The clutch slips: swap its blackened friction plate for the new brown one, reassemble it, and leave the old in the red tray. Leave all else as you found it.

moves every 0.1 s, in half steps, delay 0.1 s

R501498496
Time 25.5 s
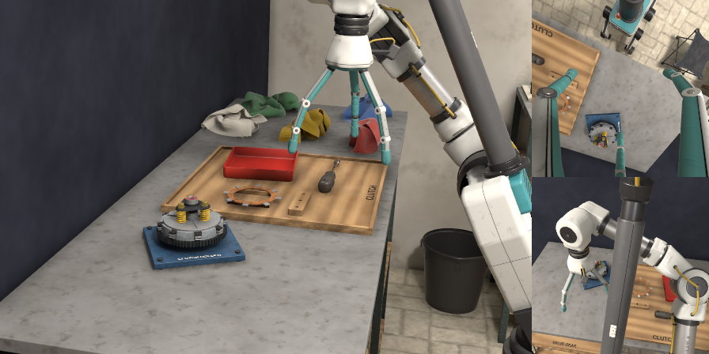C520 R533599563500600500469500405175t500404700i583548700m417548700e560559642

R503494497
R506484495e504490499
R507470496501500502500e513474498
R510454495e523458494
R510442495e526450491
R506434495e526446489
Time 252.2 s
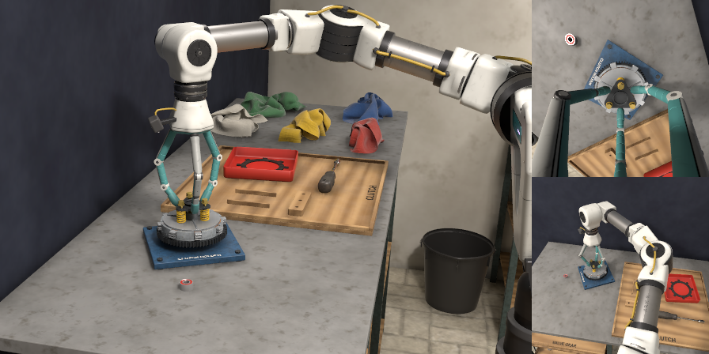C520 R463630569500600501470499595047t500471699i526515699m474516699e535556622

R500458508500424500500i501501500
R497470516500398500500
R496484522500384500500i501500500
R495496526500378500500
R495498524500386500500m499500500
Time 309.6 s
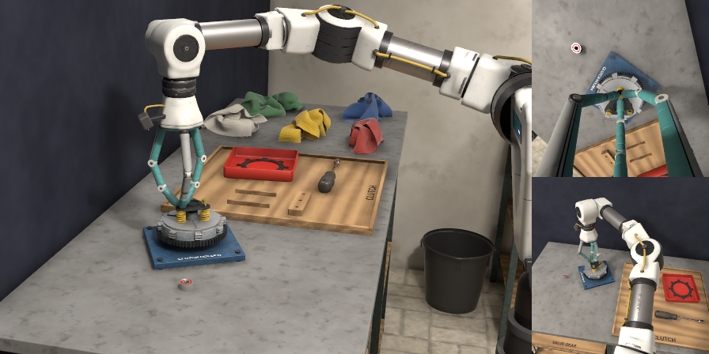C520 R459628565500600500497500600005t500492699i509504699m493505699e533556615

R502498499500640500500i482493493
R502498499500640500500t500512496m513491494
R502498499502640501500
R502498499500640500500
R502498499500642500500e498488491
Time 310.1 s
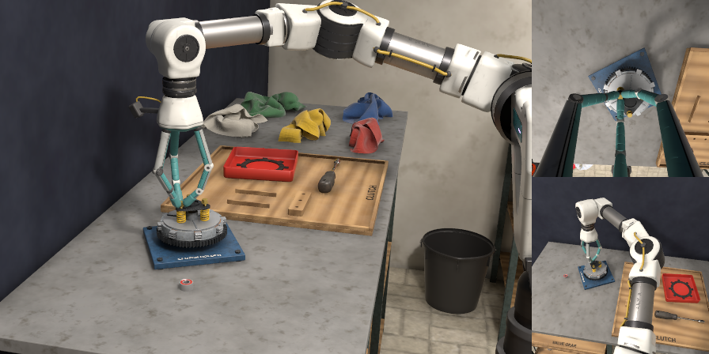C520 R459628565500600500579500562005t500491699i508504699m493505699e534554614

R502498499500642500500
R502498499500640500500
R503498497500640500500i483495493m513491494
R503498497500640500500
R503498497500640500500
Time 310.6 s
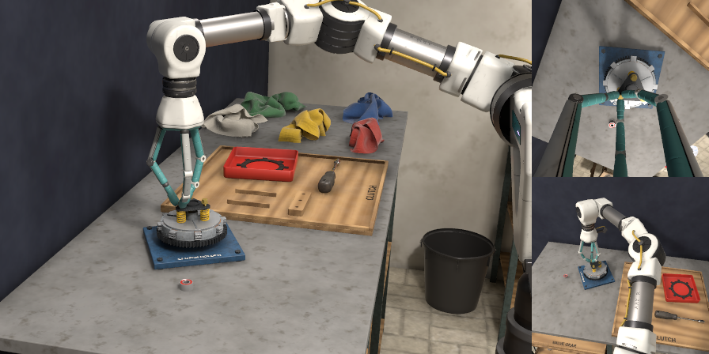C520 R459628565500600500593500463005t500491699i508504699m492504699e535550614

R503498497501640498500
R503498497500640500500
R503498497500640500500
R503496497500640500500e502484486
R503496497500640500500
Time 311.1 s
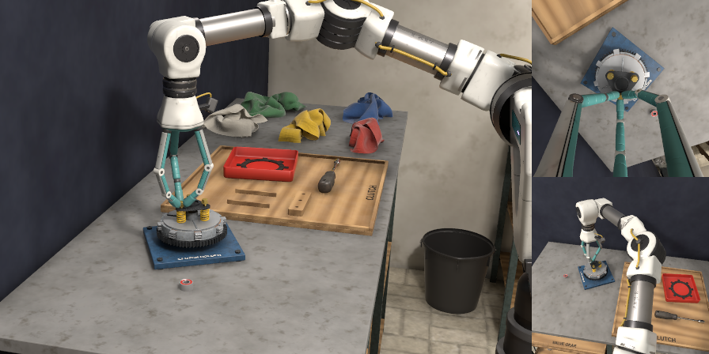C520 R459628565500600500515500401005t500492699i507505699m492504699e535547612

R503496497500640500500
R503498497500634500500
R503498497500612500500
R503498497500588500500i483492494m514490494
R501498496500570500500
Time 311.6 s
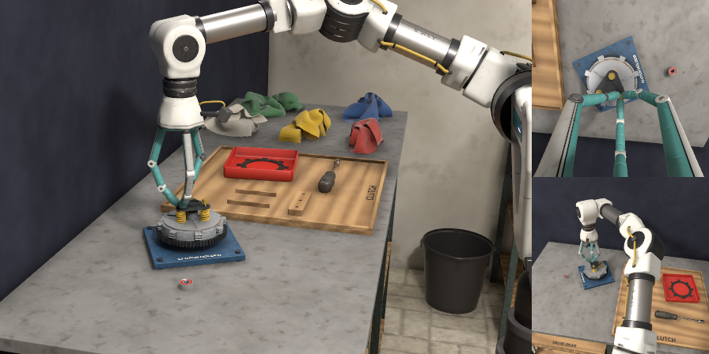C520 R459628565500600500431500427005t500492699i507505699m492504699e536544610

R504498495500562500500e503484482
R501498496500550500500i484492493m515491493e507470469
R501498496500530500500
hold
hold
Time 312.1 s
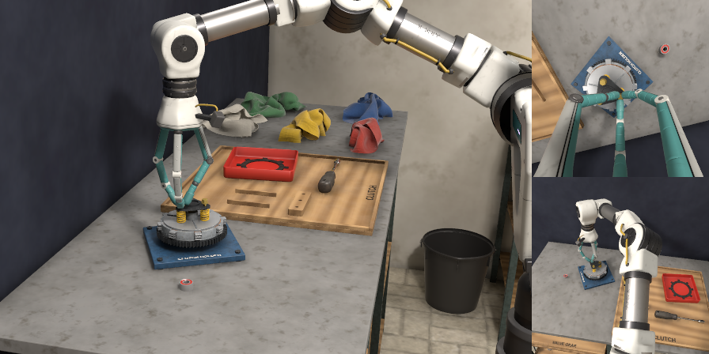C520 R459628565500600500412500453005t500492699i507505699m491504699e538539606

hold
R502494499t500508497i488494495m512494495
R502490499500492500500t500503499i496498499m504498499
R503484497500454500500t500499500i501500500m499500500e494520515
R501480496500410500500t500499500i501501500m499500500e488536521
R501484498500376500500t500498500i502501500m499501500e486544525
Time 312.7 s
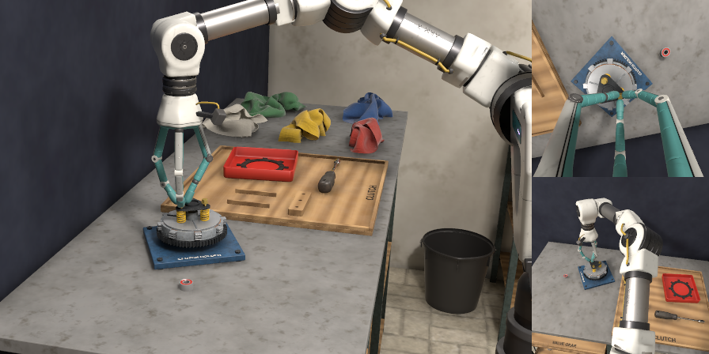C520 R459626564500600500425500434006t500491699i508505700m490504699e537540608

R502494501500364500500t500496500i504502500m497502500e490538522
R502498501500362500500t500496500
R503498497500360500500
R503498497500360500500t500498501i501500500m500501500
R501500498500360500500i501500500m500501500
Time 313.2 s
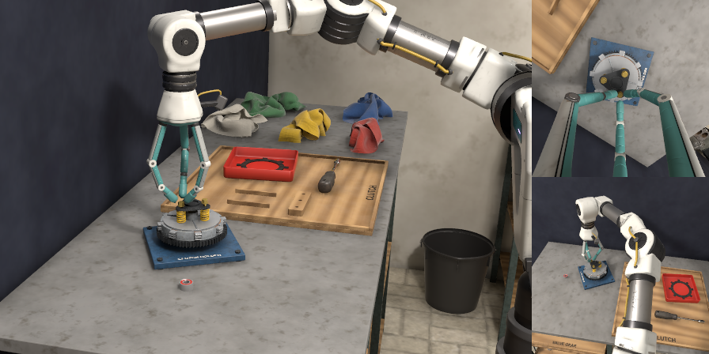C520 R459626565500600500517499401015t500486699i512507700m488507699e535546612

R501498498500360500500
R502496499499360502500
R503498497501360502500
R503498497499360502500e495510503
R501498498500360500500
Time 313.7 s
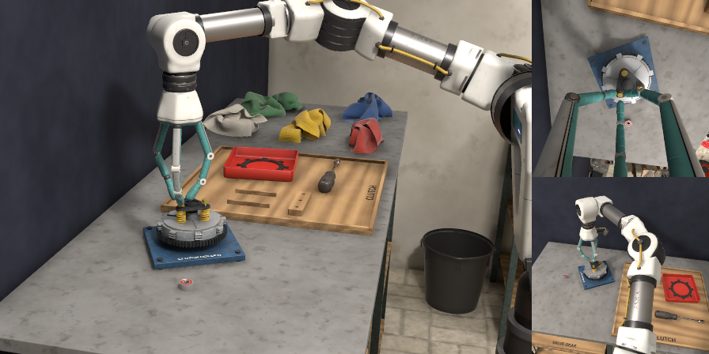C520 R459626565500600500594500465016t500485700i512507700m488507699e535550613

R502496499500360500500
R503500497500360500500
R503500497500360500500
R502498499500360500500
R501496498499360502500
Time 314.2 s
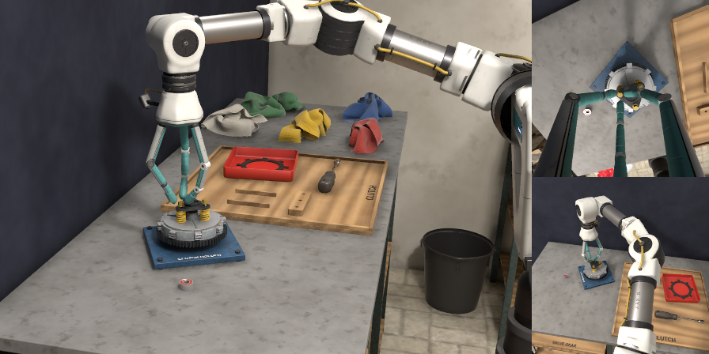C520 R459626565501600500578500563016t500485700i512507700m488507699e534552614

R502498499499360502500
R502498499500360500500
R503496497500360500500
R501498496500360500500
R501498496500360500500e497510497
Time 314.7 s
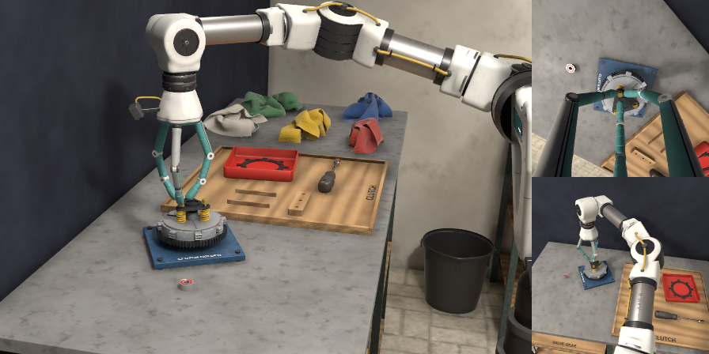C520 R459626565500600500486500599016t500485700i512507700m488507699e533555615

R502500499500360500500
R503504497499360502500
R503510497499366502500
R502510499500406500500
R501506498502450501500
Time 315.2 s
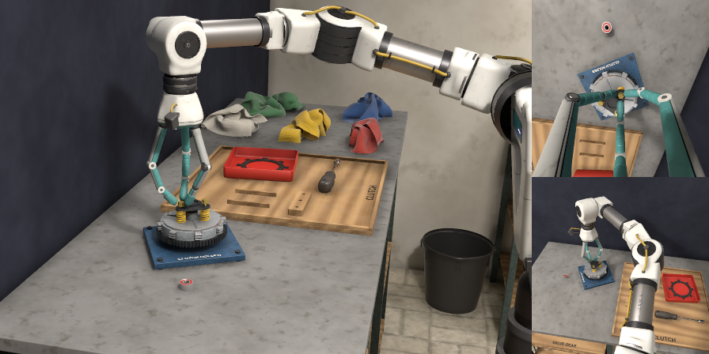C520 R459628565500600500410500544016t500485700i512507700m488507699e533558616

hold
hold
R502498499500500500500
hold
Rt500504500i497498500m502499500
Rt500506500i496497500m504497500
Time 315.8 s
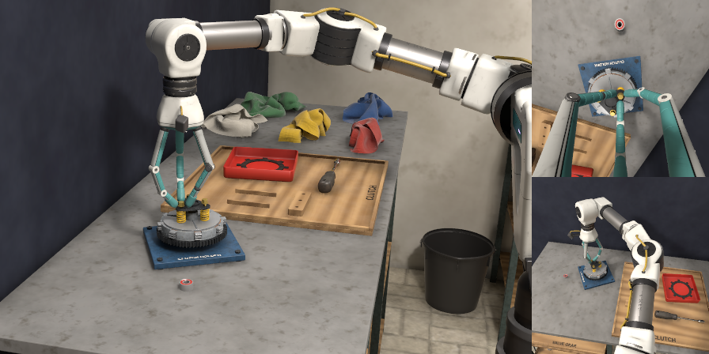C520 R459628565500600500407500537016t500486700i512507700m488507699e533558616

R503500497t500506500i496497500
Rt500506500i499500500m504497500
R501502498500508500500t500503499i497499499m502499499
R501500498500546500500t500506497i491494496m508496496
R501500498500590500500t500510495i486491494m514493494
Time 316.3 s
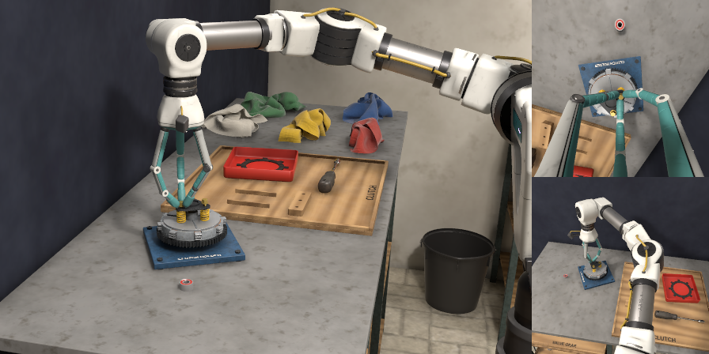C520 R459628565500600500408500540007t500491700i509506700m491505700e533558616

R501498498500624500500t500509496i488493495m511494495e498494493
R502498499500636500500t500510497m511493496
R501498498500640500500t500508497i488495495m509493496
R501498498500640500500t500510497i486495495m510492496
R501498498500640500500t500511496i484494494m512491495
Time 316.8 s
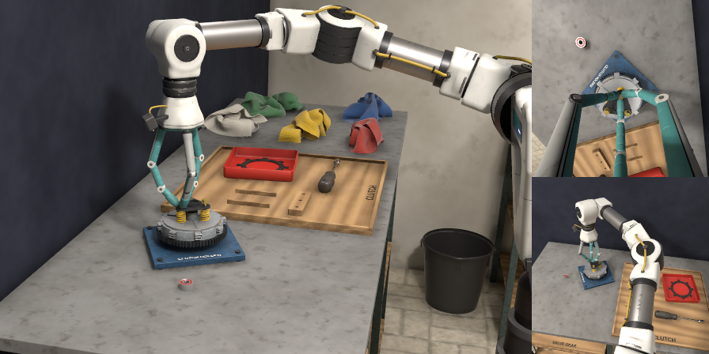C520 R459628565500600500475500597005t500492699i509504699m493505699e533556615

R502498499502640501500t500512495i483493493m513490494e500488492
R502498499502640501500m514490494
R502498499502640501500
R502498499500640500500i483494494
R502498499500640500500
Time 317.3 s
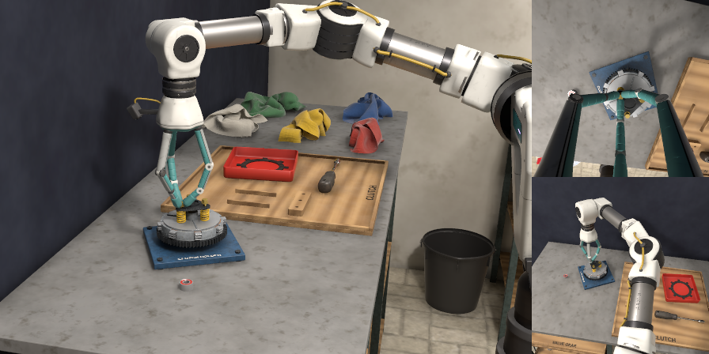C520 R459628565500600500578500563005t500492699i508504699m493505699e534554614

R502498499500642500500
R504498499500642500500e502488494
R504498499500640500500
R505498497500640500500
R503498497500640500500
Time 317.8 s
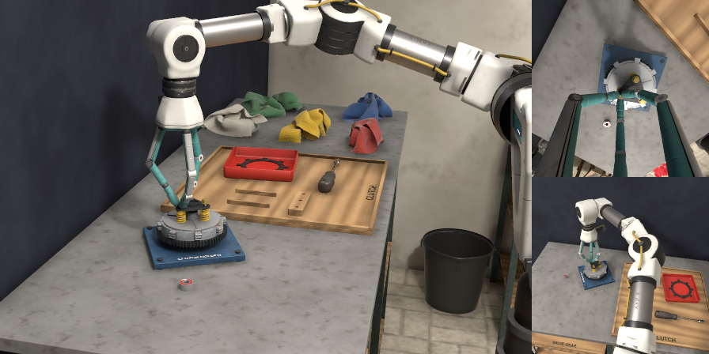C520 R459628565500600500597500475005t500491699i508504699m492504699e534551614

R503498497500640500500
R503498497500640500500
R503498497500640500500e503486490
R503498497500640500500t500511496i485495494m512490494
R503496497500640500500t500512496i484494493m514489493
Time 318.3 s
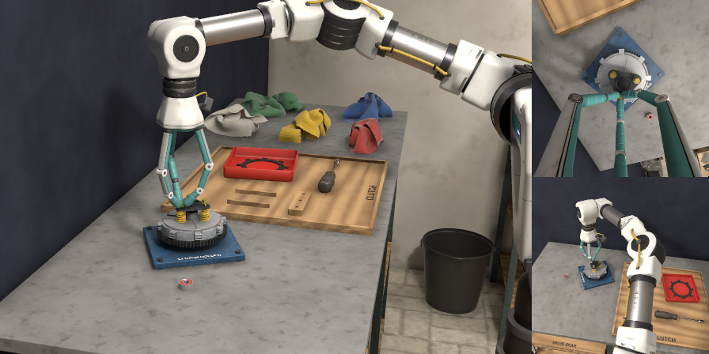C520 R459628565500600500527500404005t500492699i508504699m492504699e535547612

R503496497500640500500
R503496497500636500500m515491493
R503498497500614500500t500510497i487494495m512492495
R503498497500588500500t500511497i484493494m514491494
R503498497500568500500t500511496i484492493m515490493
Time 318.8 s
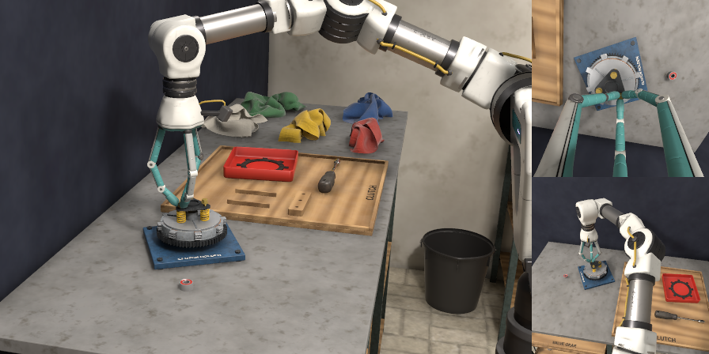C520 R459628565500600500437500423005t500492699i508505699m492504699e536544610

R503498497500558500500t500510497i486494495m513491494e499492487
R504498495500552500500t500507498i489495496m510493496e508470473
R501498496500536500500e509468469
R501498496t500507498i487494495m512492495
Rt500509497i486493494m514491493
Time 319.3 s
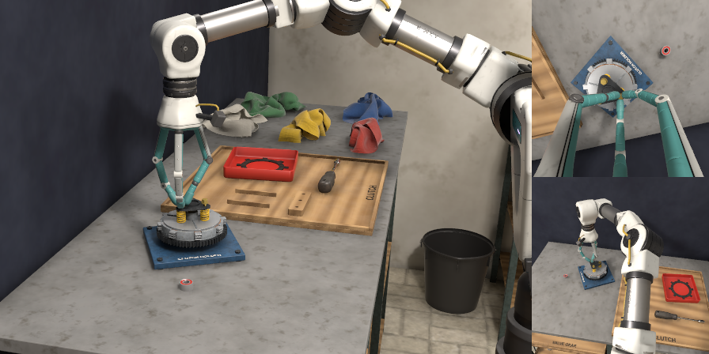C520 R459628565500600500412500452005t500492699i508505699m491505699e538539606

Rt500511496i485493494m515490493
Ri484492493m516490492
Rt500508497i489494495m511493495
R501494498t500502499i497498499m503498499
R501490496500490500500t500499500i501500500m499500500
R503486497500450500500t500499500i501501500m499501500e491526518
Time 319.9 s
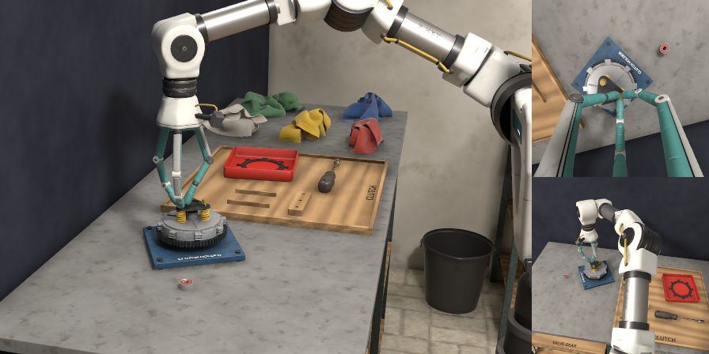C520 R459628565500600500412500452007t500491699i509505700m490505700e538538606

R502484499500406500500t500498500i502501500m499501500e489540530
R502490501500374500500t500498500i502502500m498502500e487544530
R500494500500364500500t500496500i503502500
R501496498500360500500t500497500i502501500
R503496497500360500500
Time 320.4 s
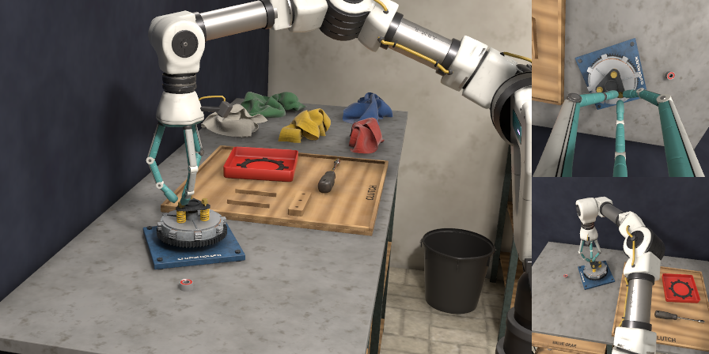C520 R459626565500600500467500406014t500487699i511507699m488506700e536545611

R502498499500360500500
R502498499500360500500
R503498497500360500500
R501498496499360502500
R501498496499360502500
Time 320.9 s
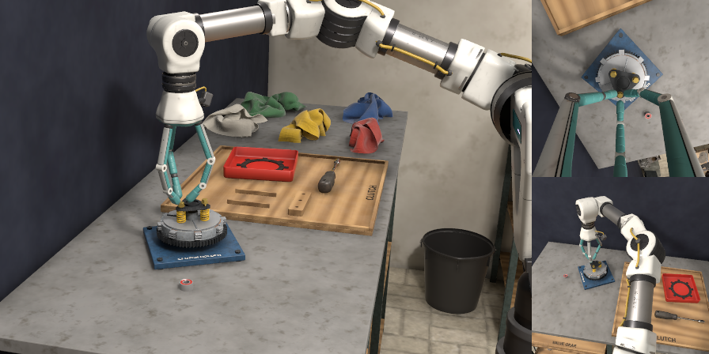C520 R459626565501600500565499424015t500486699i512507699m488507700e535549613

R502498499500360500500e498514501
R502498499502360501500
R502498499502360501500
R503498497500360500500
R502498499500360500500
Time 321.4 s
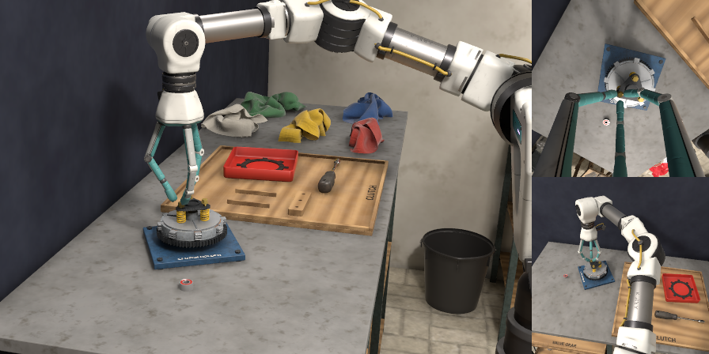C520 R459626565500600500598500518015t500486699i512507699m488507700e534551613

R501498498500360500500
R501496496500360500500
R503498497500360500500
R503498497500360500500
R502498499500360500500e498512501
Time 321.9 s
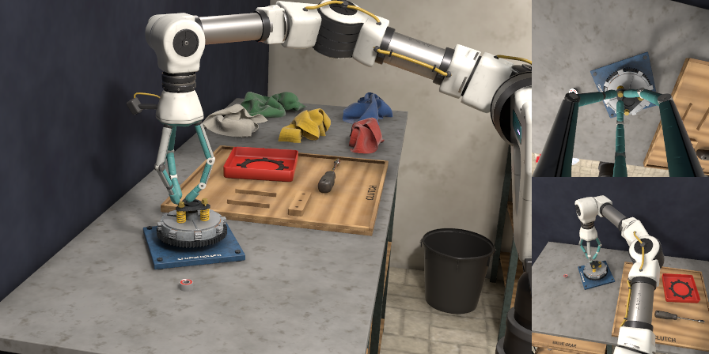C520 R459626565500600500535500594015t500486699i512507699m488507700e533555615

R502498499500360500500
R503498497500360500500
R503500497500358500500
R501506498500358500500
R501510498500370500500
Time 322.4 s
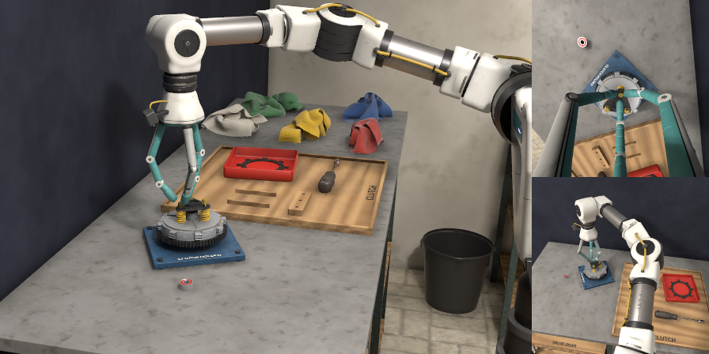C520 R459626565500600500436500577015t500486699i512507699m488507700e533557615

R501508498500412500500
R503504497500454500500
hold
hold
hold
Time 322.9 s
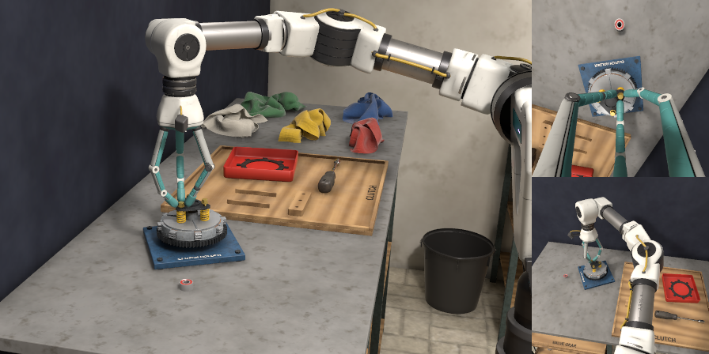C520 R459628565500600500407500537015t500486699i512507699m488507700e533558616

R501500498t500503500i497498500m503498500
Rt500504500i496497500m505498500
Rt500504500i496497500m505498500
R502500499500508500500t500504500i499500500m501500500
R503500497500546500500t500502499i496498498m504498498e499496496
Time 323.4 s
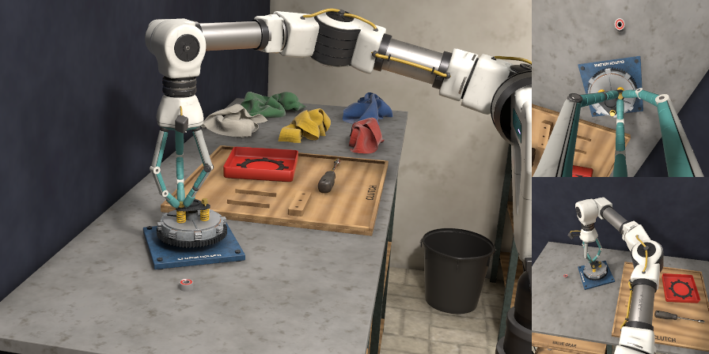C520 R459628565500600500407500538008t500490700i509506700m491505700e533559616

R502500499500592500500t500506498i490494496m510494496
R501498498500624500500t500510496i484491493m516491493
R503498497500636500500t500511495i484492493m516490493
R503498497500640500500t500511496m514490494
R503496497500640500500t500509497i486495495m511491495
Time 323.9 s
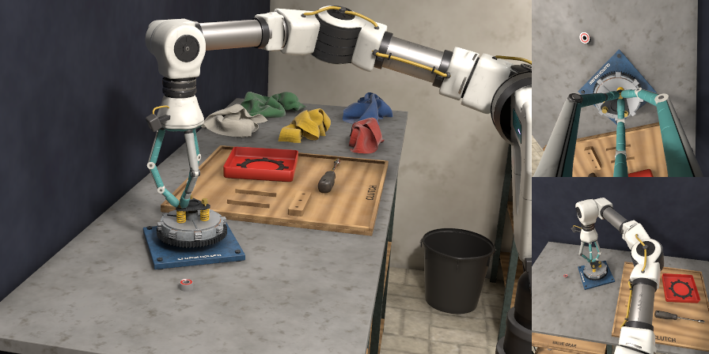C520 R459628565500600500465500594005t500491698i509503699m494505699e533557615

R501496496500640500500t500506498i487497496m508492496e498492491
R501498498500640500500t500507498m509491496
R503498497502640501500t500507498m508491497
R502498499500640500500i487496495m510491495
R503498497500640500500t500509497i486495495m512491495e500486492
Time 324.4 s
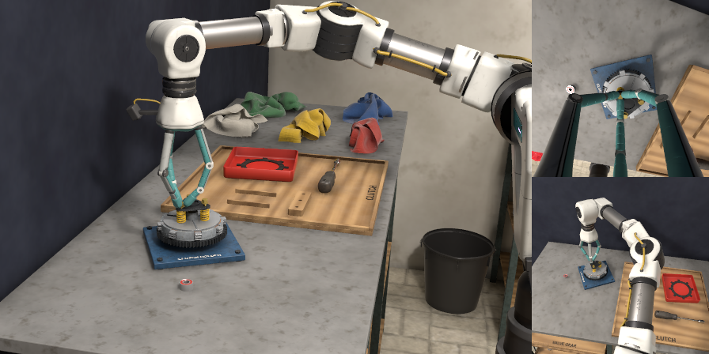C520 R459628565500600500571500571005t500491699i508504699m493504699e534554615

R502498499500642500500t500510496i484494494m513490494
R503496497502642501500t500511496i483494493m514490493
R503496497500640500500
R502496499500640500500
R502498499500640500500
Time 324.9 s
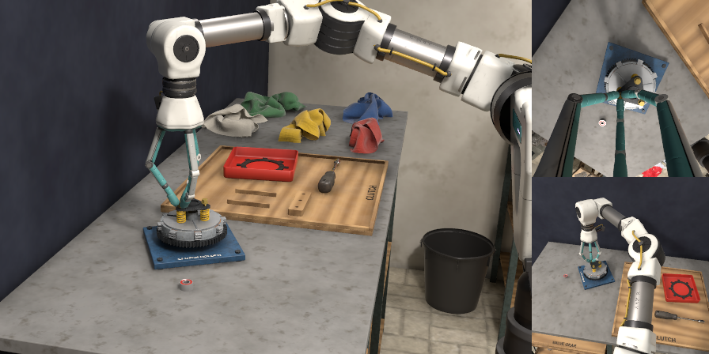C520 R459628565500600500599500485005t500491699i508504699m493504699e534551614

R502498499500640500500
R503496497500640500500
R503496497500640500500
R503496497500640500500e502488486
R503496497500640500500
